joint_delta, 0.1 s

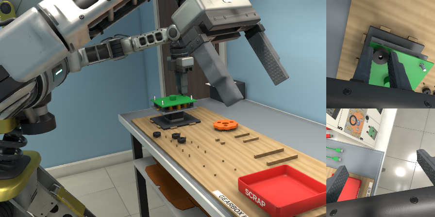R joints 126 70 -96 88 -110 102 -123, 470 -513 288, 37 -41 -83, -74 -67 0, 110. L joints 92 52 -81 92 92 -101 64, 477 281 111, 0 0 -100, 40 -92 0, 25. Torso joints 303. Base. Camera 328 -906 378, 6 96 -27, 99 -8 -8

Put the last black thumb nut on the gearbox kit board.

R503497501496501503497500 L514501486499508504525490 T497
